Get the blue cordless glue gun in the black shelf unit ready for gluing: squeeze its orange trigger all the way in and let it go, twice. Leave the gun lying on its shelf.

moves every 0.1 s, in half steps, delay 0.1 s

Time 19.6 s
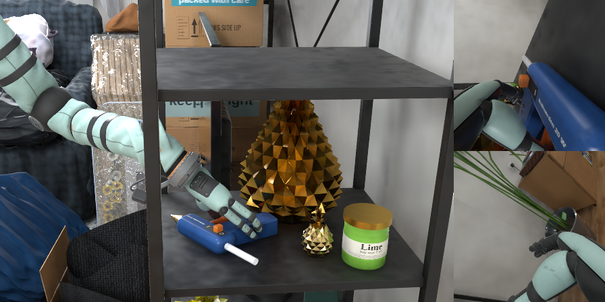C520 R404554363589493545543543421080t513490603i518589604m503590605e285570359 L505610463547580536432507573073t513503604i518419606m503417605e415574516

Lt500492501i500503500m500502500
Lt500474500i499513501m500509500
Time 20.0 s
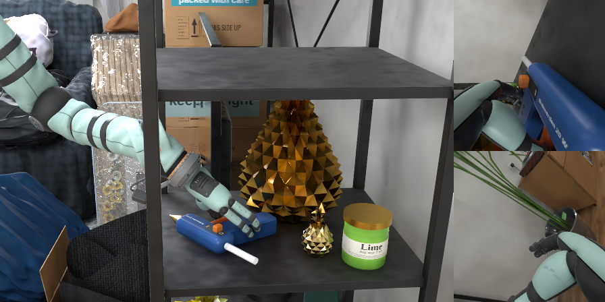C520 R404554363589493545543543421080t513490603i518589604m503590605e285570359 L505610463547580536432507573065t513498605i518422605m503419605e415574516

Lt503460488i499532494m500519497
Lt503459487i499532493
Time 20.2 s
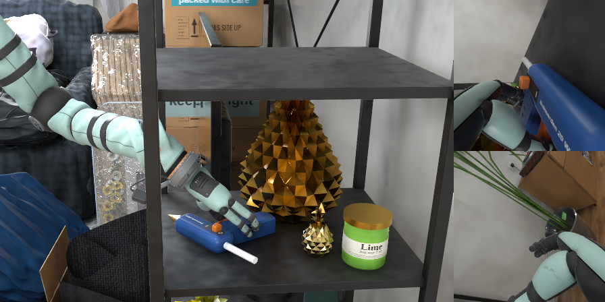C520 R404554363589493545543543421080t513490603i518589604m503590605e285570359 L505610463547580536432507573054t513491605i517426606m503423605e415574516

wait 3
Lt501477497i500516499m500509500
Lt500499500i500499500m500500501
Lt500501500m500499500
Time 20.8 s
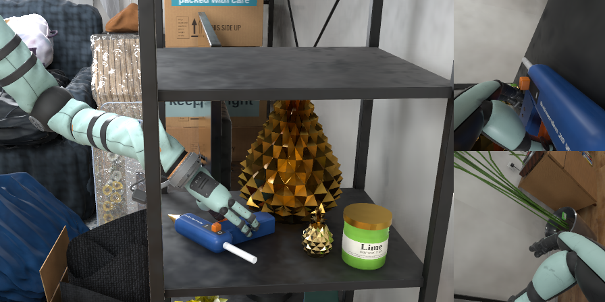C520 R404554363589493545543543421080t513490603i518589604m503590605e285570359 L505610463547580536432507573055t513493605i517427606m503424605e415574516

Lt500501500i500499500m500499500
Lt500497500i499500500m500500499
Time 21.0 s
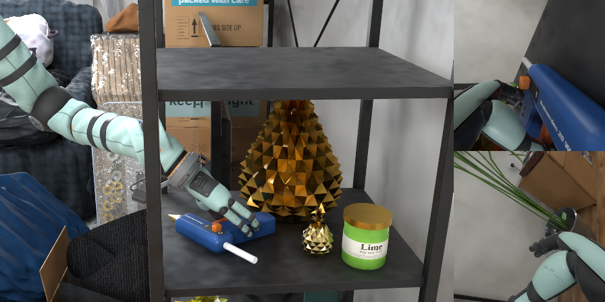C520 R404554363589493545543543421080t513490603i518589604m503590605e285570359 L505610463547580536432507573064t513499605i518424606m503421606e415574516

Lt500496500i499500500m500499499
Lt500504500i500493500m500493500
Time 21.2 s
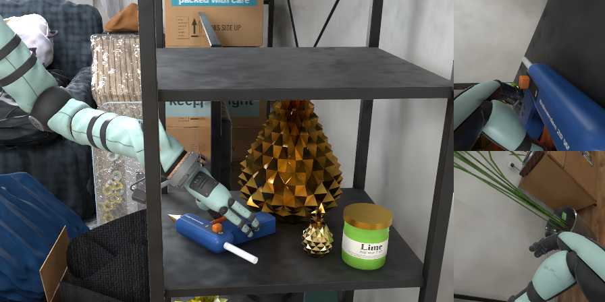C520 R404554363589493545543543421080t513490603i518589604m503590605e285570359 L505610463547580536432507573067t513501605i517422605m503419605e415574516

Lt500509499i500488499m500490500
Lt500512497i501489497m500490500
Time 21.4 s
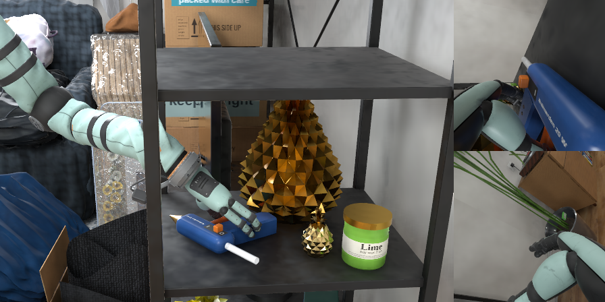C520 R404554363589493545543543421080t513490603i518589604m503590605e285570359 L505610463547580536432507573072t513503604i517419605m503416605e415574516

Lt500507498i500495499m500496500
L500502502t500502500i500499500m500501500
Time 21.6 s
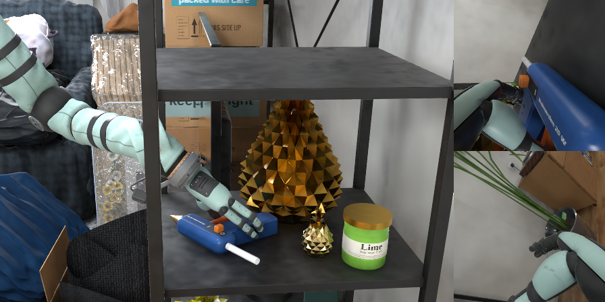C520 R404554363589493545543543421080t513490603i518589604m503590605e285570359 L505610463547580536432507573081t513509603i517411604m503409605e415574516

Lt500499501
Li500502501
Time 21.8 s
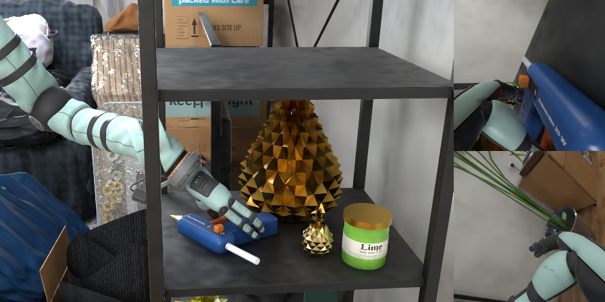C520 R404554363589493545543543421080t513490603i518589604m503590605e285570359 L505610463547580536432507573081t513512602i518409604m503409605e415574516

hold
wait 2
Lt500490501i500505501m500506500
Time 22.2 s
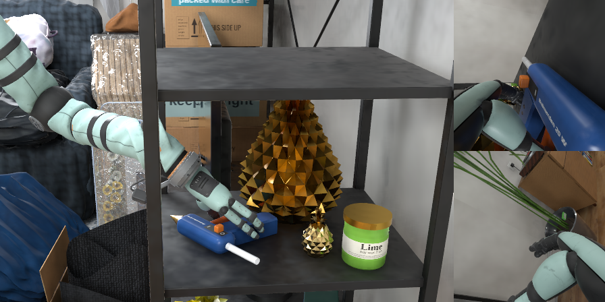C520 R404554363589493545543543421080t513490603i518589604m503590605e285570359 L505610463547580536432507573081t513511603i517411604m503410605e415574516

Lt500484501i500510501m500511500
Lt500485501i500512501m500512500
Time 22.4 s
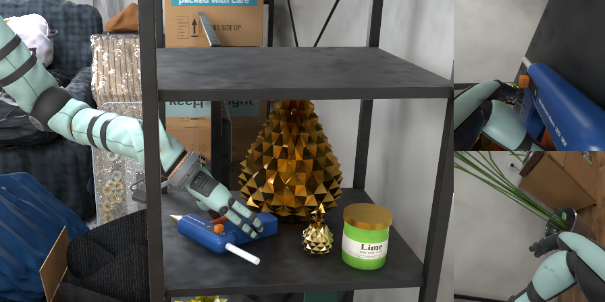C520 R404554363589493545543543421080t513490603i518589604m503590605e285570359 L505610463547580536432507573079t513505604i517415605m503414605e415574516

Lt500499500i500511500
Lt500491501i500503501m500503500
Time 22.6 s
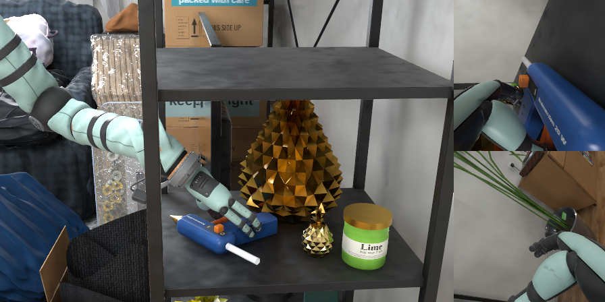C520 R404554363589493545543543421080t513490603i518589604m503590605e285570359 L505610463547580536432507573068t513500604i517421605m503418605e415574516

Lt501471498i500513501m500507500
Lt502452492i499524500m501512500
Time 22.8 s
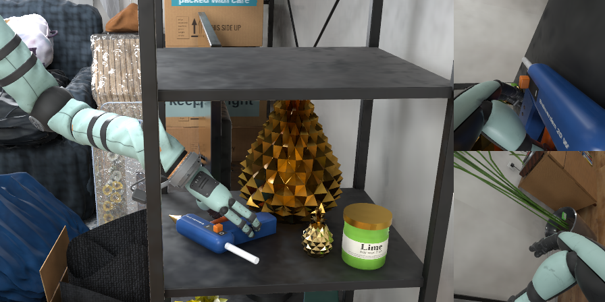C520 R404554363589493545543543421080t513490603i518589604m503590605e285570359 L505610463547580536432507573067t513500604i517422606m503419605e415574516

Lt503454489i499528498m501516499
Lt503459486i499532495m500522497
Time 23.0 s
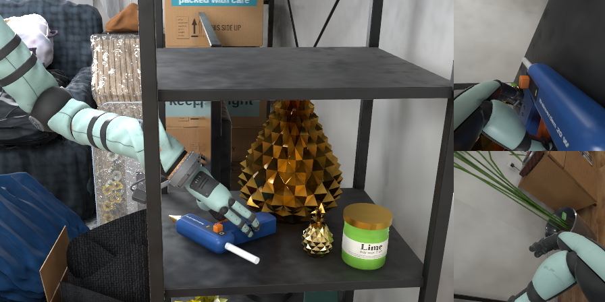C520 R404554363589493545543543421080t513490603i518589604m503590605e285570359 L505610463547580536432507573055t514490605i517424606m503421605e415574516

Lt503458484i500535492m500523496
hold
Li499532493
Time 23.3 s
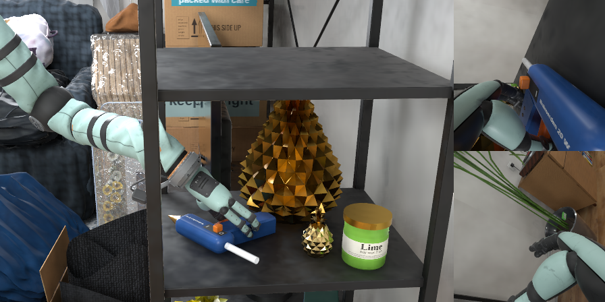C520 R404554363589493545543543421080t513490603i518589604m503590605e285570359 L505610463547580536432507573054t513491605i518426606m503423605e415574516

Lt503455484m500519497
Lt501475496i499515499m500509499
Lt501500500i501500500m500500501
Lt500501500i501499500m500499500
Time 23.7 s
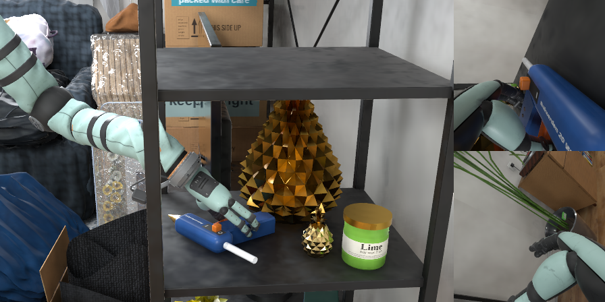C520 R404554363589493545543543421080t513490603i518589604m503590605e285570359 L505610463547580536433507573054t513492605i518427606m503424605e415574516

Lt500501500i501499500m500499500
Lt500497500i500500501m500499500
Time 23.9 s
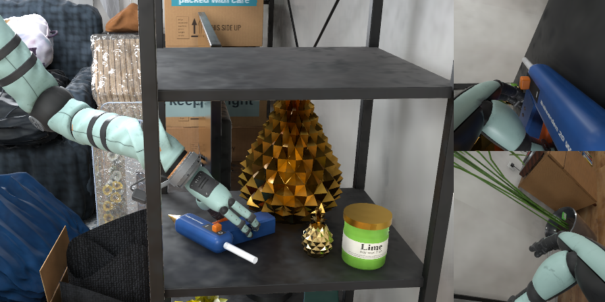C520 R404554363589493545543543421080t513490603i518589604m503590605e285570359 L505610463547580536432507573063t513499605i519424606m504421606e415574516

Lt500496500i500500501m500499500
Lt500503500i500493500m500494500
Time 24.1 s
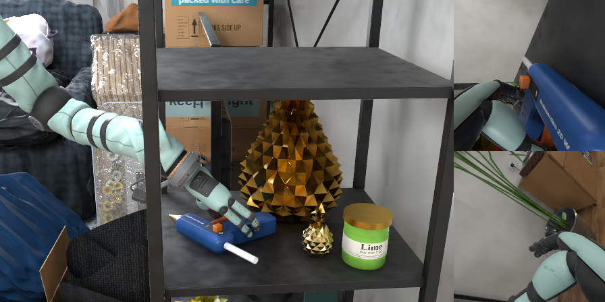C520 R404554363589493545543543421080t513490603i518589604m503590605e285570359 L505610463547580536432507573067t513501604i519422606m504419605e415574516

Lt500509500i499488498m500490500
Lt500513497i499489496m500490499
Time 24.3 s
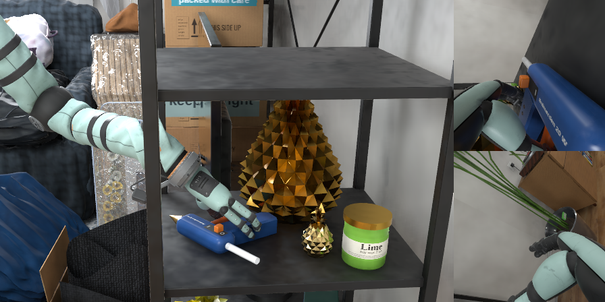C520 R404554363589493545543543421080t513490603i518589604m503590605e285570359 L505610463548580536432507573072t513502604i519419606m504417605e415574516

Lt500508498i499495498m500496500
Lt500502500i500499500m500501500
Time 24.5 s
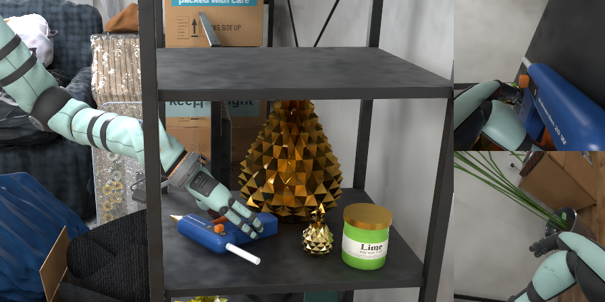C520 R404554363589493545543543421080t513490603i518589604m503590605e285570359 L505610463548580536432507573081t513509603i518411604m504409605e415574516

hold
Li500499500
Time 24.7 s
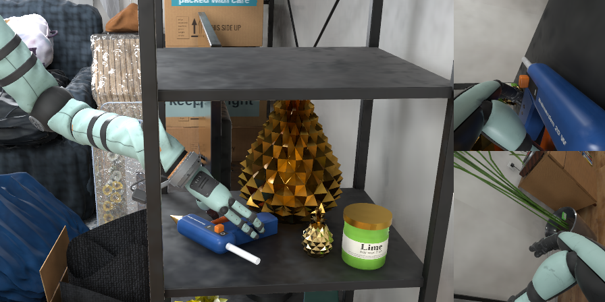C520 R404554363589493545543543421080t513490603i518589604m503590605e285570359 L505610463547580536432507573081t513512602i518411604m504409605e415574516

hold
hold
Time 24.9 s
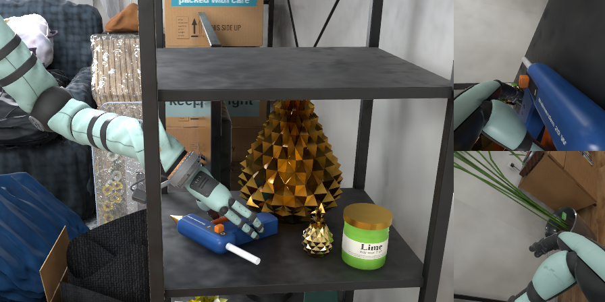C520 R404554363589493545543543421080t513490603i518589604m503590605e285570359 L505610463547580536432507573081t513511603i518411604m504410605e415574516

hold
L496496500
L490488496
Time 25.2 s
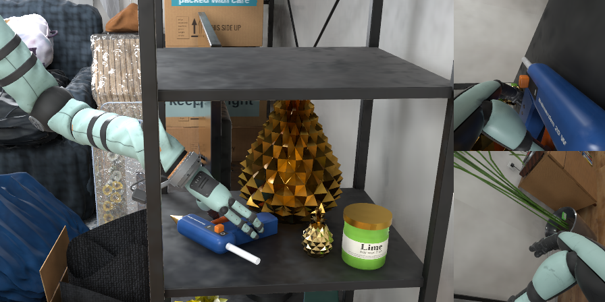C520 R404554363589493545543543421080t513490603i518589604m503590605e285570359 L505610463547580536432507573081t513511603i518412604m504410605e415574516

L484478490
L476468486
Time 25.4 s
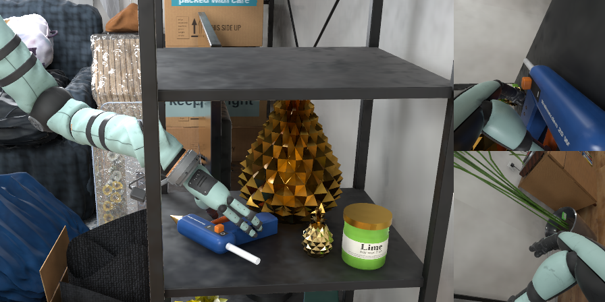C520 R404554363589493545543543421080t513490603i518589604m503590605e285570359 L504609462548580536432507573081t513511603i518412605m504410605e414574516

L464462486
L448460487
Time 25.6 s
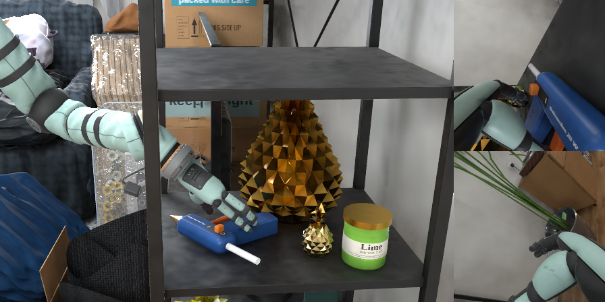C520 R404554363589493545543543421080t513490603i518589604m503590605e285570359 L501605461547580536432507573081t513511603i518412605m504410605e413575516

L432468489
L418478495
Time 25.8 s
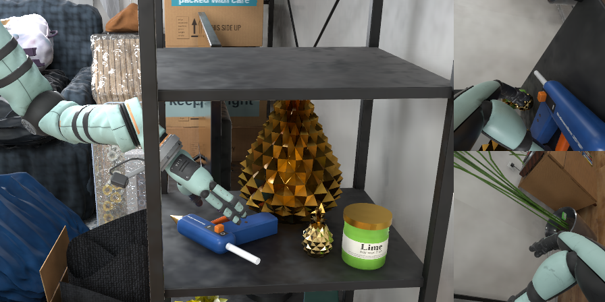C520 R404554363589493545543543421080t513490603i518589604m503590605e285570359 L496600459548580536433507573081t513511603i518412605m504410605e410577516

L412486499e450520499
L410492503
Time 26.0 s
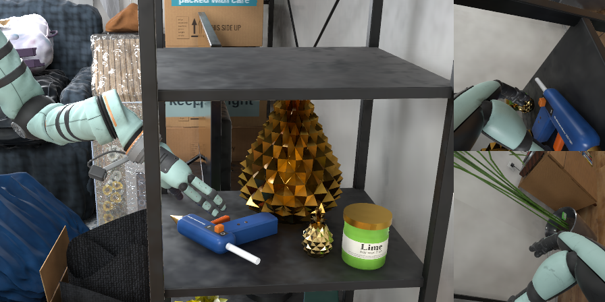C520 R404554363589493545543543421080t513490603i518589604m503590605e285570359 L487597458548580536433507574081t513511603i518412605m504410605e404579516

L408498505
L408500505
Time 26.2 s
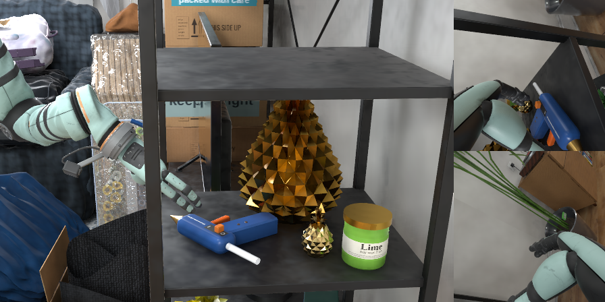C520 R404554363589493545543543421080t513490603i518589604m503590605e285570359 L477596458548580536433507574081t513511603i518412605m504410605e398581518

L412500505
L424502505
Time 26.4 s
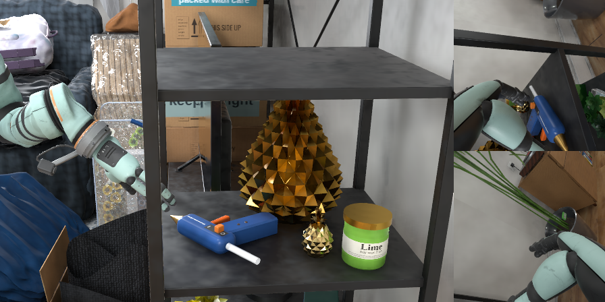C520 R404554363589493545543543421080t513490603i518589604m503590605e285570359 L467596458548580536433508573081t513511603i518412605m504410605e390582519

L440502505
L456502505
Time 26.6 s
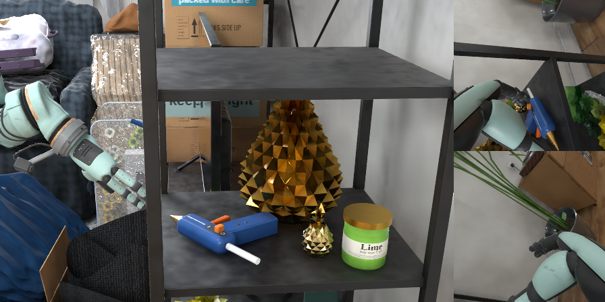C520 R404554363589493545543543421080t513490603i518589604m503590605e285570359 L456595458548580536433507573081t513511603i518412605m504410605e381582521

L474504504
L488504504
